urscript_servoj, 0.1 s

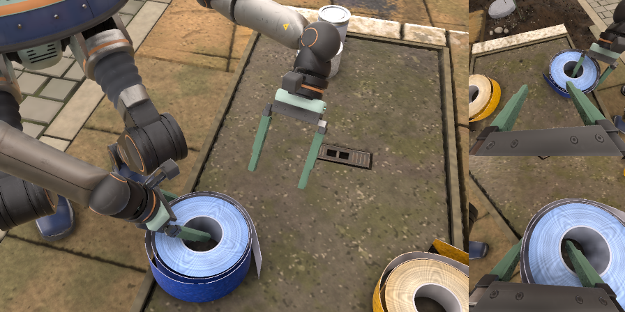R joints 47 -7 -114 38 124 -23 107, 371 136 39, -1 61 -79, 100 1 -1, 80. L joints 3 22 9 91 -122 78 -64, 454 268 195, 38 -54 -75, -82 -58 0, 80. Torso joints 91. Camera 844 -43 794, -58 33 -75, 49 87 0
servoj([0.8269, -0.1277, -1.9949, 0.6579, 2.1579, -0.3936, 1.8655]) # right
rq_move(0) # right
servoj([0.0564, 0.3818, 0.1585, 1.5898, -2.1240, 1.3668, -1.1185]) # left
rq_move(0) # left
set_torso([0.091])

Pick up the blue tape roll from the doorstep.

servoj([0.8208, -0.1222, -1.9810, 0.6574, 2.1603, -0.3923, 1.8449]) # right
rq_move(128) # right
